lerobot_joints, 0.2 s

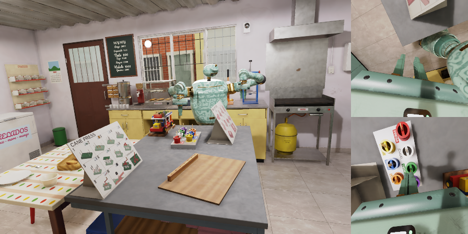R joints 108 38 -88 50 120 -111 68, 657 -389 1075, 19 -7 -98, -34 -94 0, 1. L joints 122 50 -89 112 156 -126 52, 424 220 1133, 1 -1 -100, -84 -54 -1, 24. Torso joints 304. Base. Camera 2279 -576 1413, -97 9 -21, 10 99 -7
{"right_j1.pos": 107.8, "right_j2.pos": 37.5, "right_j3.pos": -87.9, "right_j4.pos": 50.0, "right_j5.pos": 120.4, "right_j6.pos": -110.5, "right_j7.pos": 67.9, "right_grip.pos": 1, "left_j1.pos": 121.9, "left_j2.pos": 50.2, "left_j3.pos": -88.5, "left_j4.pos": 112.5, "left_j5.pos": 155.8, "left_j6.pos": -126.3, "left_j7.pos": 51.8, "left_grip.pos": 22, "t1.pos": 303.9, "forward.pos": 0.0, "left.pos": 0.0, "turn_left.pos": 0.0}

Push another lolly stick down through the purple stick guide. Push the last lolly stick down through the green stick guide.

{"right_j1.pos": 107.2, "right_j2.pos": 37.7, "right_j3.pos": -87.8, "right_j4.pos": 50.1, "right_j5.pos": 119.9, "right_j6.pos": -109.8, "right_j7.pos": 67.5, "right_grip.pos": 0, "left_j1.pos": 121.9, "left_j2.pos": 50.2, "left_j3.pos": -88.5, "left_j4.pos": 112.4, "left_j5.pos": 155.8, "left_j6.pos": -126.3, "left_j7.pos": 51.8, "left_grip.pos": 22, "t1.pos": 303.9, "forward.pos": 0.1, "left.pos": 0.0, "turn_left.pos": 0.0}
